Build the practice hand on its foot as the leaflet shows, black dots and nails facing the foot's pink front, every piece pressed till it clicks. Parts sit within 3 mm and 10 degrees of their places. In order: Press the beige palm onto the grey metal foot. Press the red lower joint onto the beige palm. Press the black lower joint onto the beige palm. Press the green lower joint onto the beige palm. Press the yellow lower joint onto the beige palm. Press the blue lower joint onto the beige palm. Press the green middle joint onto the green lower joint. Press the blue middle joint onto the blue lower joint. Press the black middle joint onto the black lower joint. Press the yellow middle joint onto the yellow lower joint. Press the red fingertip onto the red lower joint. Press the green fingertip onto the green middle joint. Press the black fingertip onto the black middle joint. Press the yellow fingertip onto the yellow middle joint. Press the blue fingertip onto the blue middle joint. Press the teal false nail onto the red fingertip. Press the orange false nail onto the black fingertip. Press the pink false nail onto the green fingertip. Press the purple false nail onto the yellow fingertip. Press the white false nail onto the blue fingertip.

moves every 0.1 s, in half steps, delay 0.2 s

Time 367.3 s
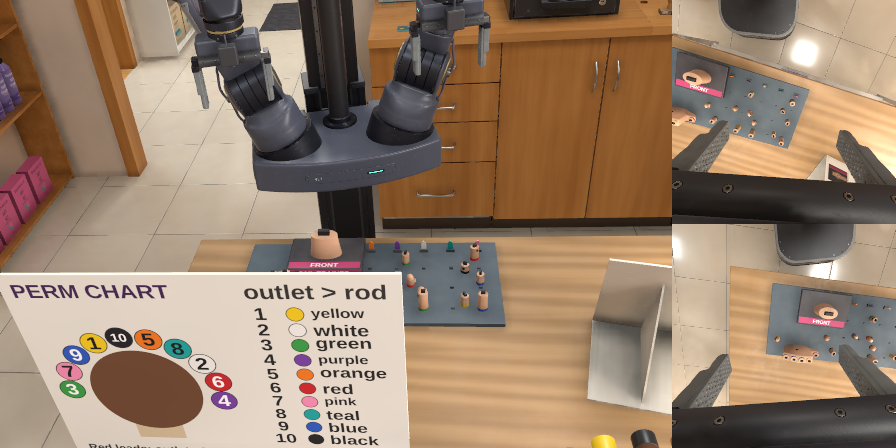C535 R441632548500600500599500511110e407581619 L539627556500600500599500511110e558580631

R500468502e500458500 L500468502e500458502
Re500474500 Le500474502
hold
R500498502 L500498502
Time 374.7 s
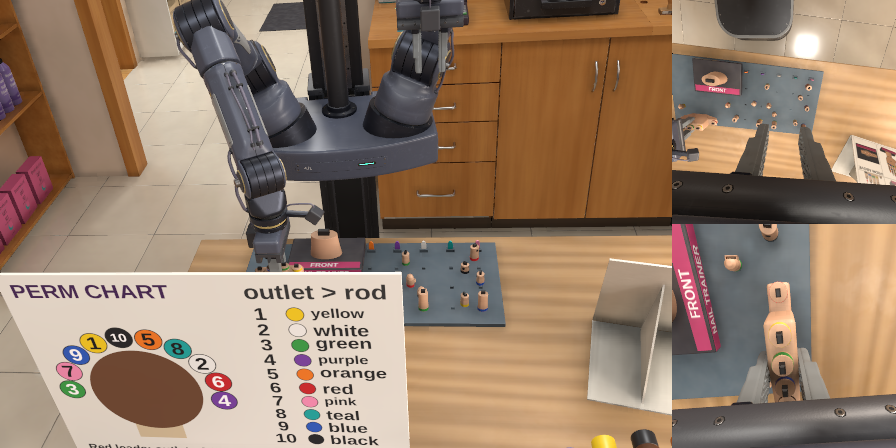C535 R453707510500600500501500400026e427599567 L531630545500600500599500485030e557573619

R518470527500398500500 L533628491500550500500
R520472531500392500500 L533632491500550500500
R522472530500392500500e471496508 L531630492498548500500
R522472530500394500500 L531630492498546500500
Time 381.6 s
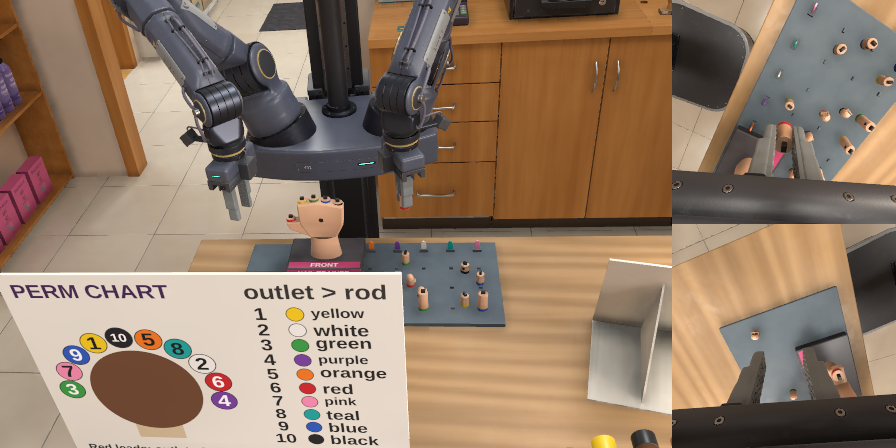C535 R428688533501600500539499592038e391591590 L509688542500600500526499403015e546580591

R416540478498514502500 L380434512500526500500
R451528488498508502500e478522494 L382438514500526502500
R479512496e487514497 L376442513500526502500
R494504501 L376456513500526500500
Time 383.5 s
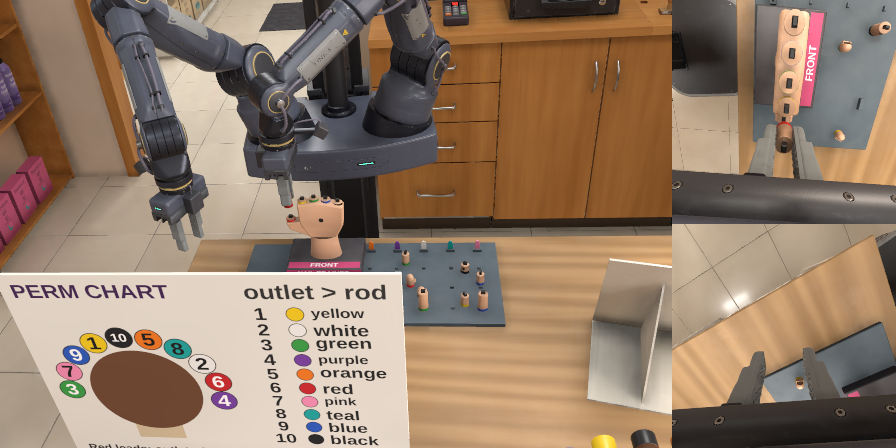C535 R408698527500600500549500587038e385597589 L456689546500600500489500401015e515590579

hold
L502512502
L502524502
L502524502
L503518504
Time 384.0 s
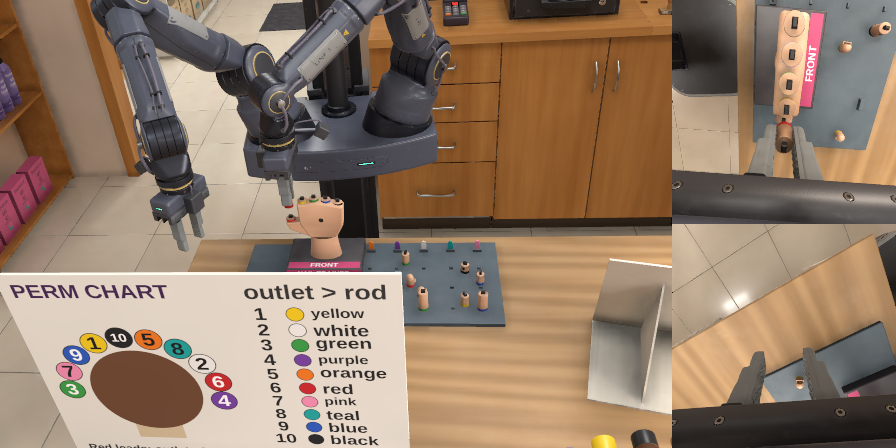C535 R409698527500600500549500587038e385597589 L456691546500600500489500401015e514591578

L503514504
L502512502
L502516502
L502520502
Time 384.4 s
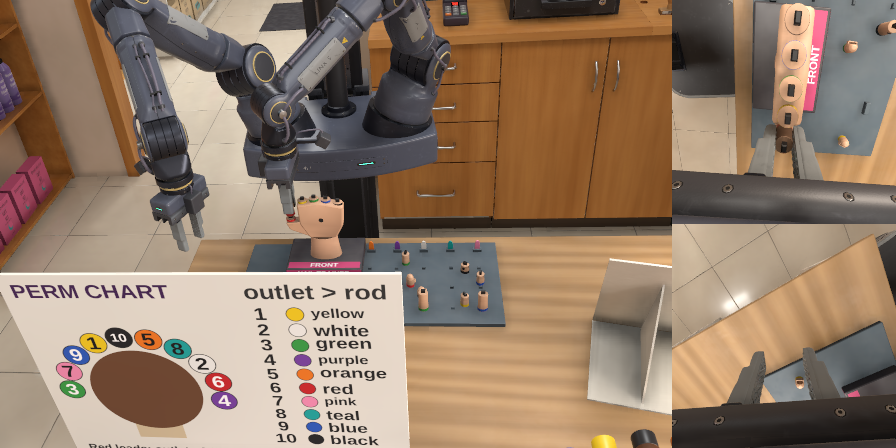C535 R409698527500600500549500587038e385597589 L456695546500600500489500401015e513592577

L502522502
L502522502
L502520502
L502518502
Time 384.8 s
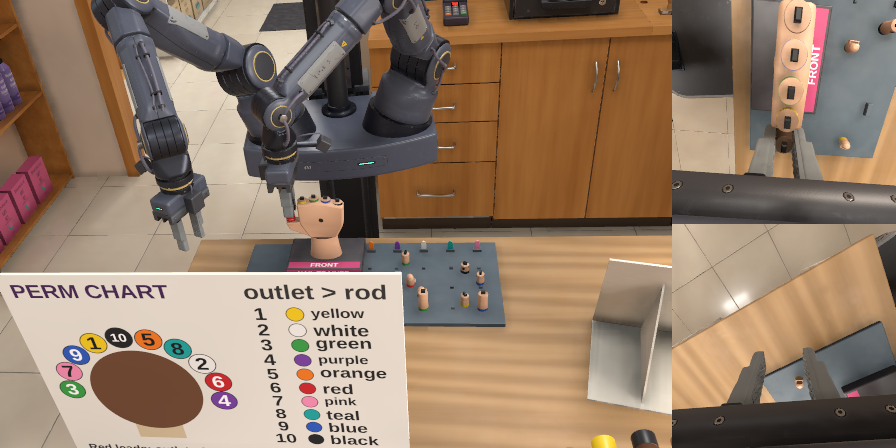C535 R409698528500600500549500587038e385597589 L456697546500600500489500401015e513593576

L502508502
L502498502
L502496502
hold
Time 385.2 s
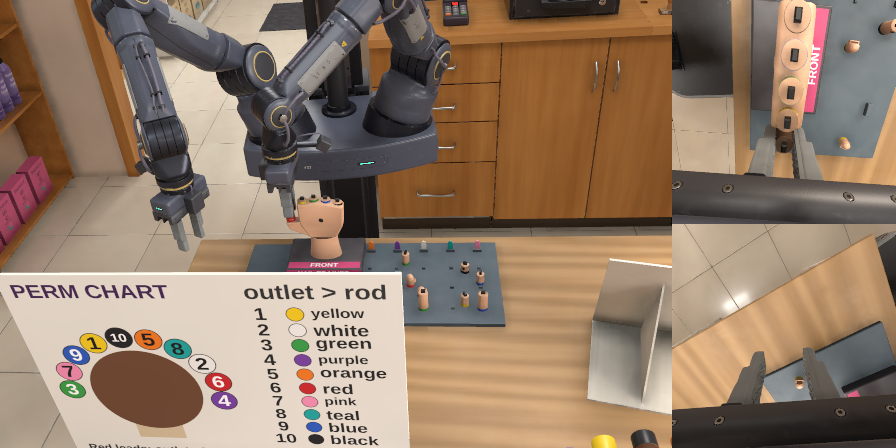C535 R409698527500600500549500587038e385597589 L456697546500600500489500401015e513593576

hold
hold
R502498502500500500492 L502496502500500500514
hold
hold
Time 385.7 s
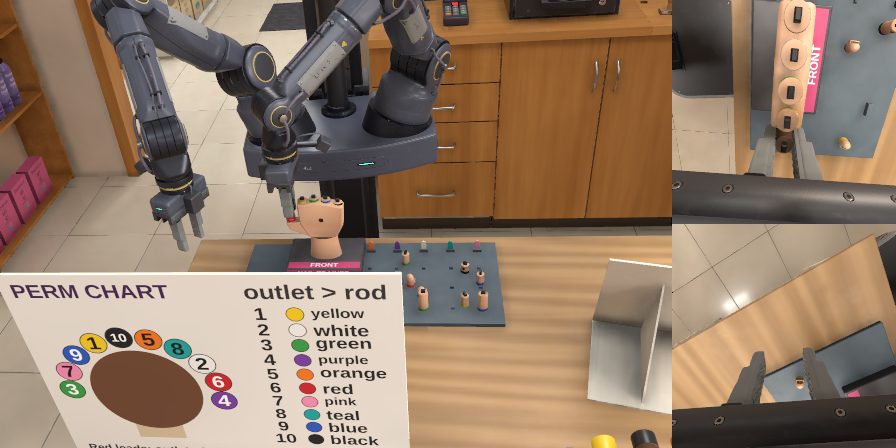C535 R408698527500600500549500587038e385597589 L456696546500600500489500401015e513593577

hold
hold
hold
L503496504
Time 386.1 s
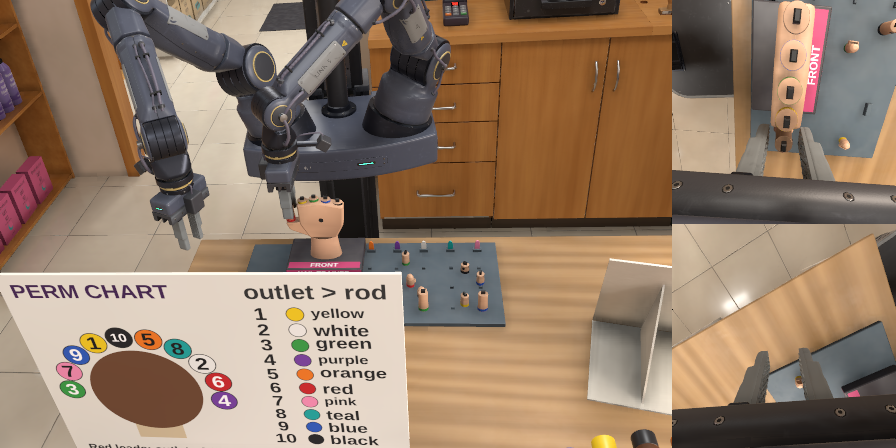C535 R409698527500600500549500587030e385597589 L457696546500600500489500401029e513592577

L503480504
R505498503500502500500 L504458501500498500500
R520496498500512500500 L515430501500486500500
R543496491500526500500 L535416501500472500500
R580502482500546500500 L571444500500446500500
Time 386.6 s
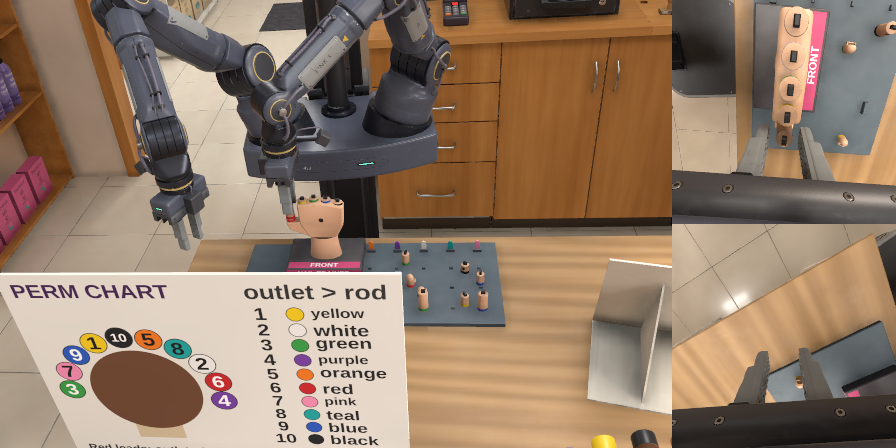C535 R409698527500600501550500586030e386597588 L457690546500600500491500400029e516589580

R611510473498562500500 L606482497500424500500
R626516468498568500500 L620510496500416500500
R627520470500568500500 L622518496500416500500
R627522470500566500500 L622524498500418500500
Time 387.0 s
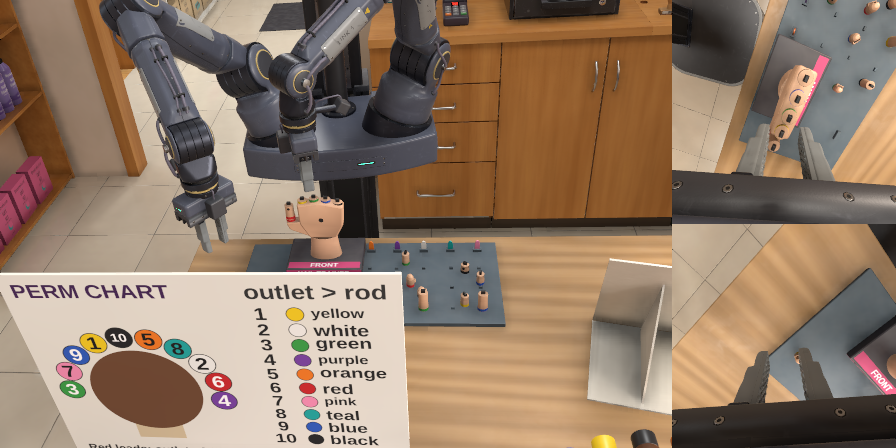C535 R428699522500600500578500562030e397598578 L474681545500600500535500406029e528581588

R627522470500564500500e586530440 L620528498500420498500
R631524469500566498500 L624534497500420498500
R627526470500566498500 L620536496500422500500
R626530468498564500500 L616538497500424500500
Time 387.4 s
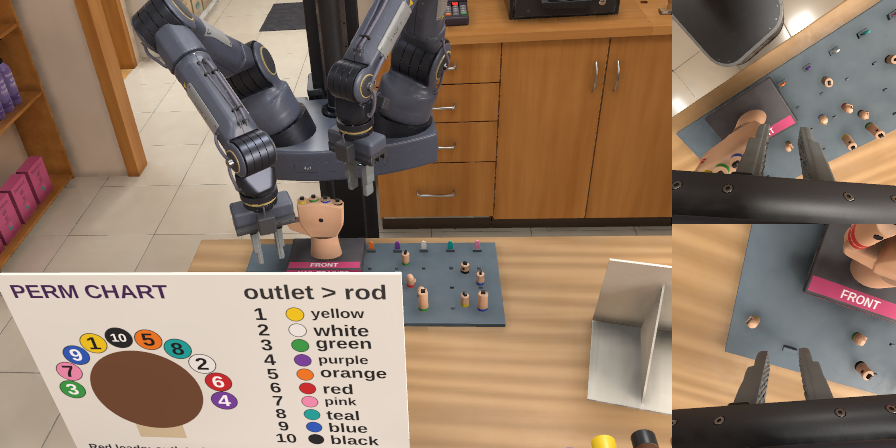C535 R455704515500600501598500518030e416604565 L500687544500600500583500444029e538578593

R619532472498560500500 L608538498500430498500
R582532481500538498500 L577532499500454498500
R543530489500518498500 L547524501500476500500
R515520495 L523512501500490500500
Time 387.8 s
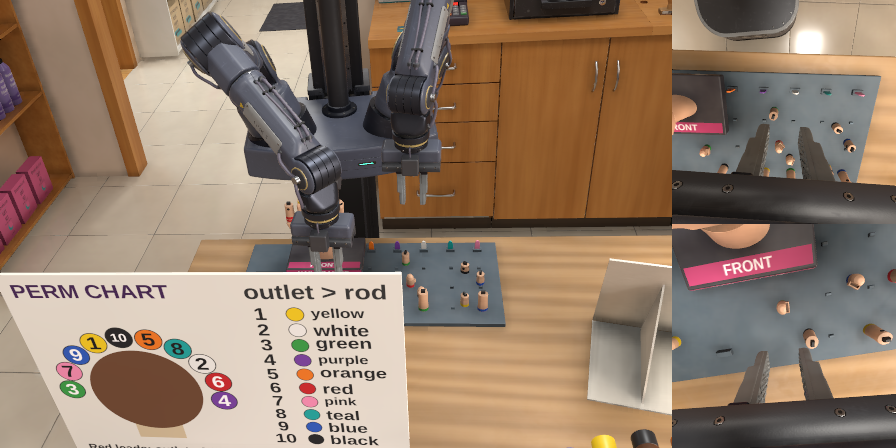C535 R481711509500600500596500474030e437612558 L524695543500600500600500494029e543579593

hold
hold
hold
R498500502
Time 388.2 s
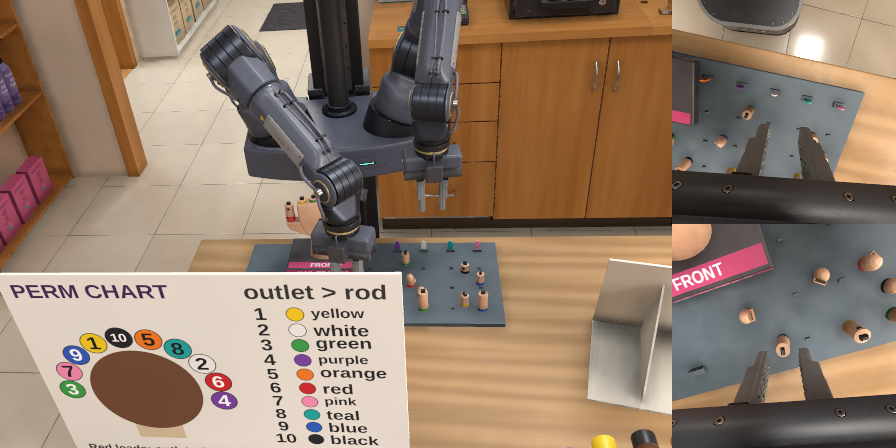C535 R485715508500600500595500469030e439614557 L529698543500600500600500502029e544579592

hold
L496500501
hold
L496498501
hold
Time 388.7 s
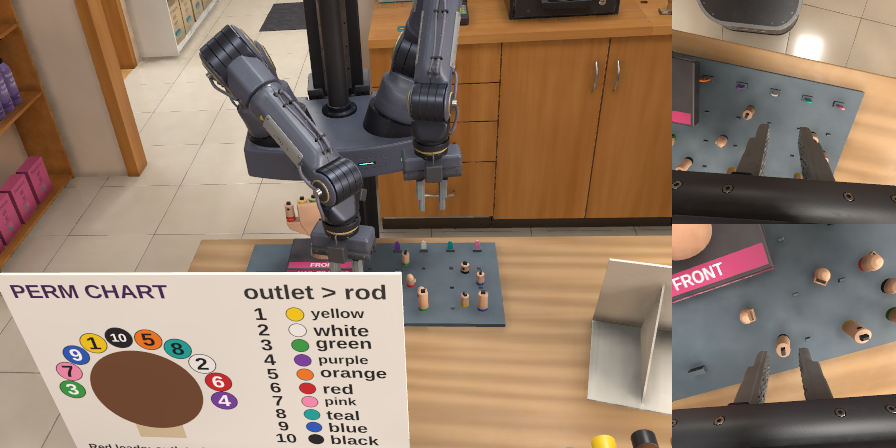C535 R485715508500600500595500469030e439614557 L528698543500600500600500501029e544580592

hold
hold
R498514500500494500500
R500530500498490500500
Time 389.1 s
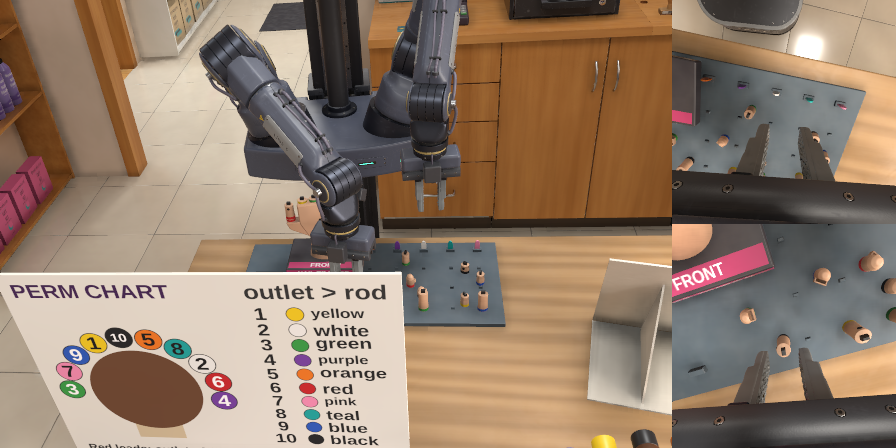C535 R485715508500600500595500469030e439614557 L528698543500600500600500501029e543579592

R500538500
R500536502500498500500
R498530502
R498522502
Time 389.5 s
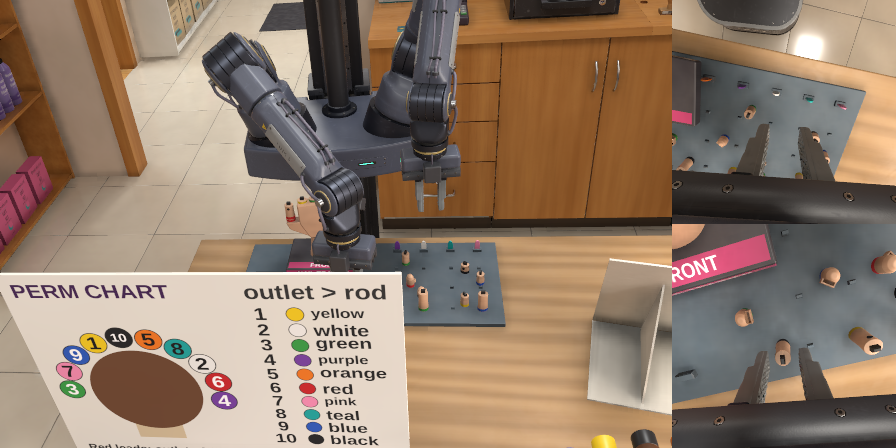C535 R485722508500600500597500474030e440619555 L528698543500600500600500501029e543579592

R498510500
hold
hold
hold
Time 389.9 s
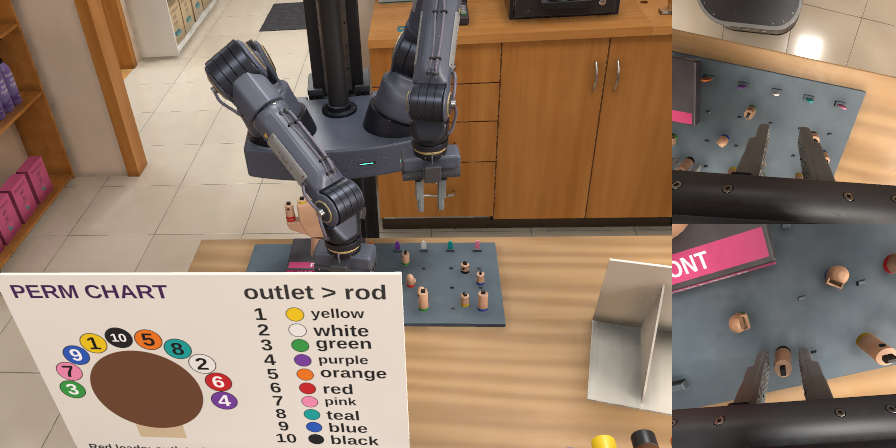C535 R485725507500600500597500474030e441621554 L528698543500600500600500501029e543579592

hold
hold
R498498502
hold
hold
R498500502500500500470 L498500502500500498496
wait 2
R498498500 L500498502
hold
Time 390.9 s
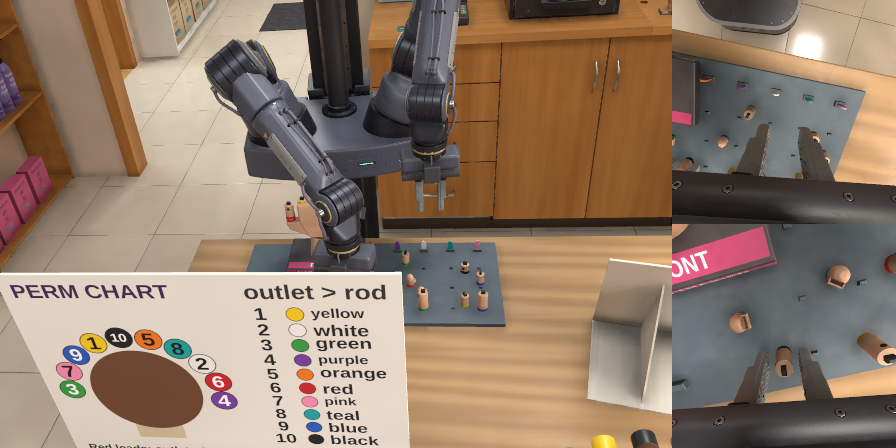C535 R485725508500600500597500474030e441621554 L528698543501600500600499501029e543579592

hold
hold
hold
R500488502e494500499
R500470502
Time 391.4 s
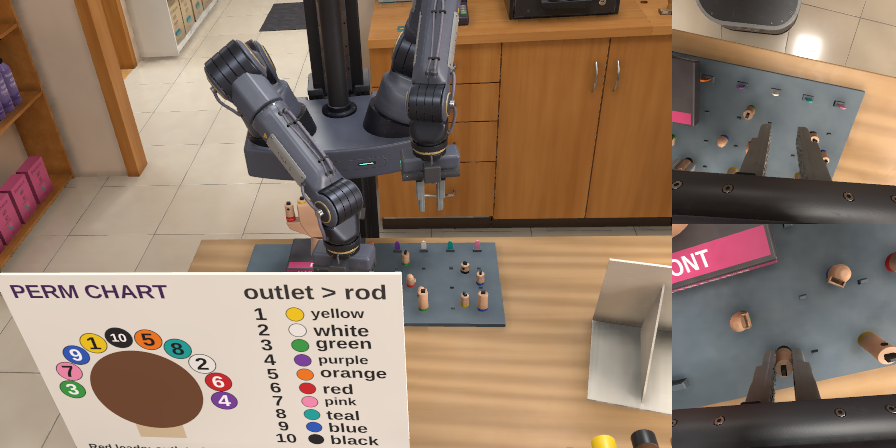C535 R484725507500600500597500474015e441621554 L528698543501600500600499501025e543579592

R498446513500482500500
R496426529500454500500
R495416548500428500500
R494414560500412500500
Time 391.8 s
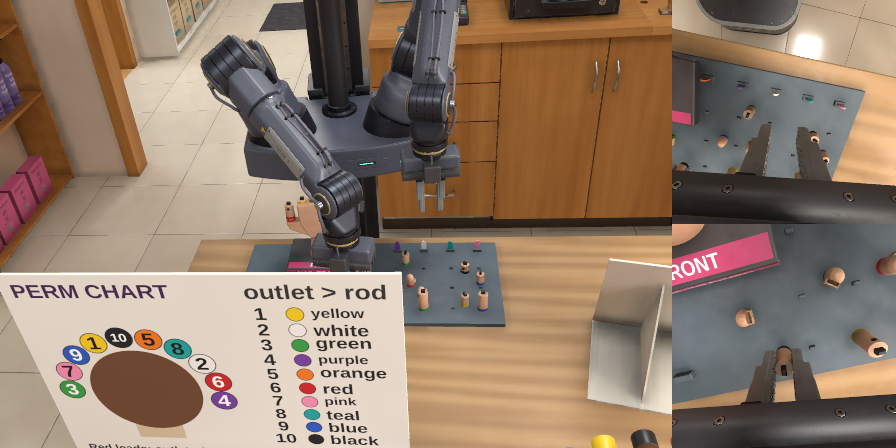C535 R484717509500600500599500483015e437614557 L528698543501600500600499501025e543579592

R493418567500406500500e451448532
R492418571500404502500e450454535
R493418575500404502500 L497498496500494500500
R493418575502404502500 L498494490498484500500
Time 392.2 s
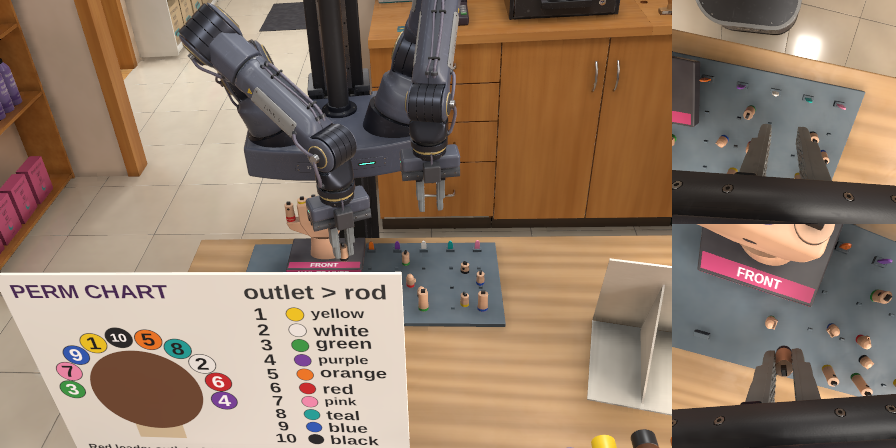C535 R483699522500600499589500546015e427602564 L528698543501600500600499501025e543579591

R492422573502404502500 L494496473498464500500
R494430571502406500500 L490504449500440500500
R495454556500428500500 L485512427500420500500
R497486537500460500500 L482520412500408500500
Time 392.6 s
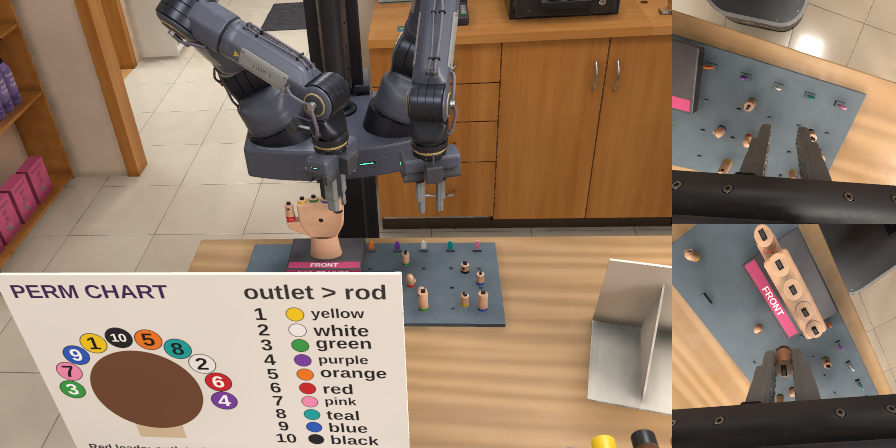C535 R482682537500600500536501593015e418593574 L527697538500600500598500521025e539581588

R498506519502486500500 L481526408498404500500
L481528406498404498500
L482530410498408498500
L483532418498416500500
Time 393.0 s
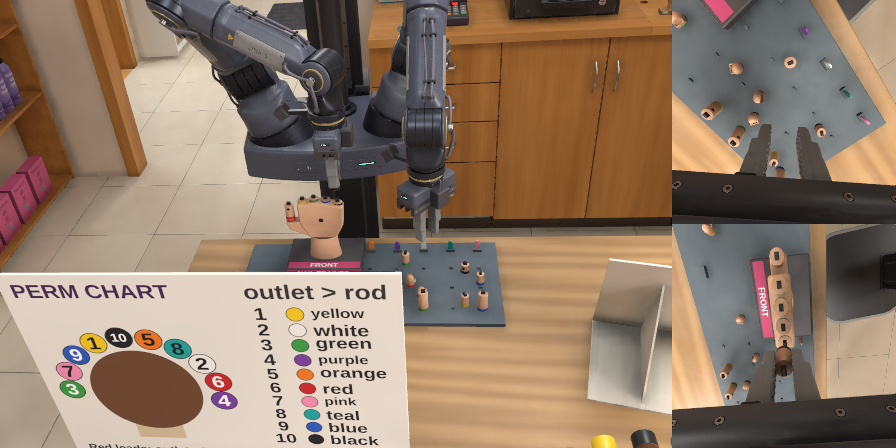C535 R481680544500600500510500600015e416592575 L524702519500600500562500579025e527592574

L489534437498438500500
L493534465498468500500
L498524488
L500510498
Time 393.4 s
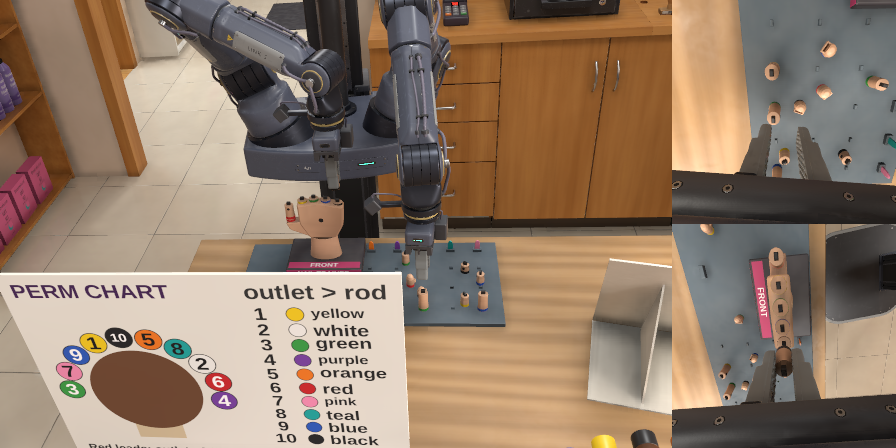C535 R481680544500600500510500599015e416592575 L520710503500600501513499599025e520604565

hold
hold
hold
hold
L500496502
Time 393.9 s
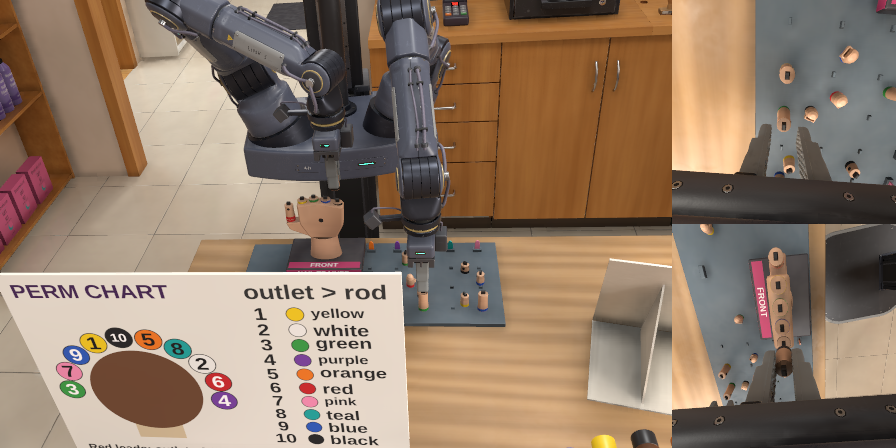C535 R481680544500600500510500599015e416592576 L520712502500600500512500599025e520605564

hold
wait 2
R500512502e502510487 L500518502500498500500
R502526502e503514483 L500538502
R502526502e505512487 L500548502
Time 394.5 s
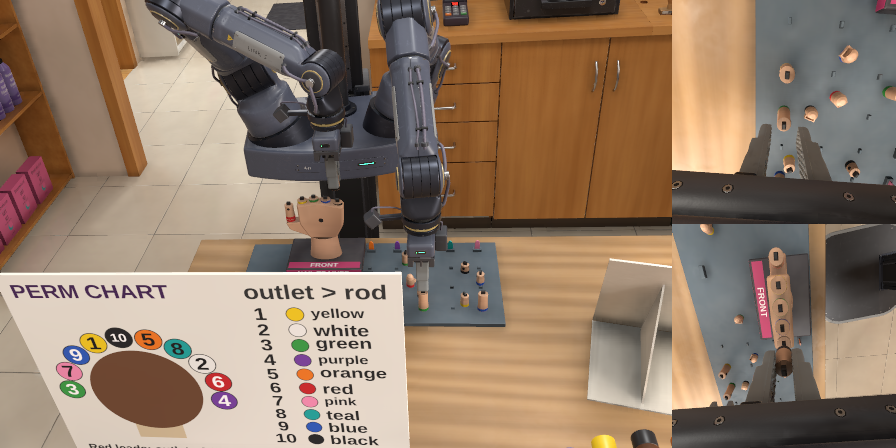C535 R481680544500600500510500599015e415592575 L520712502500600500512500599025e520605564

R500518502498500500500e504508491 L502546502
R499512504 L500538502
R500512502 L500528502
R500514502 L501514504
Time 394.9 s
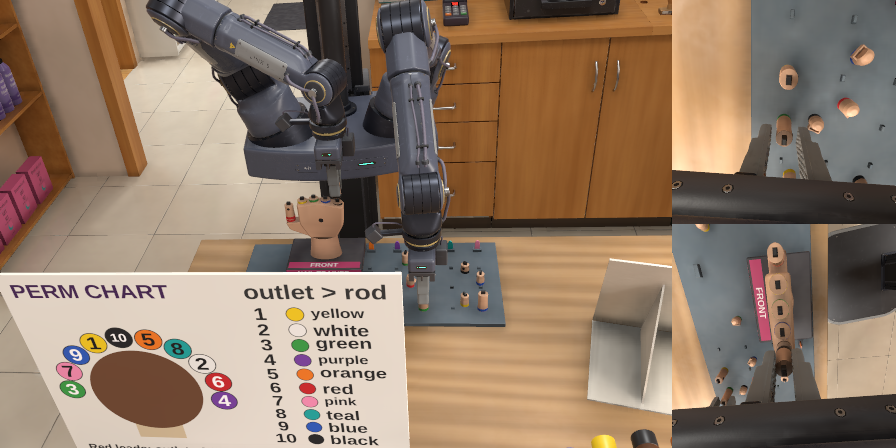C535 R481685544500600500510500599015e416594573 L520722502500600500511500599025e519611560

R498518502
R498522502
R498524502 L500500500
L500500500
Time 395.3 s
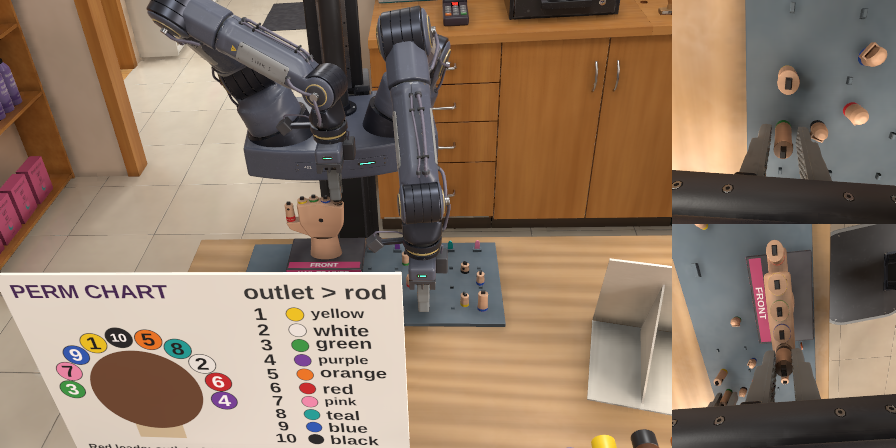C535 R482687544500600499510501599015e417595572 L520725502500600500512500599025e519612559

hold
R498506502
R498496502
R498494502
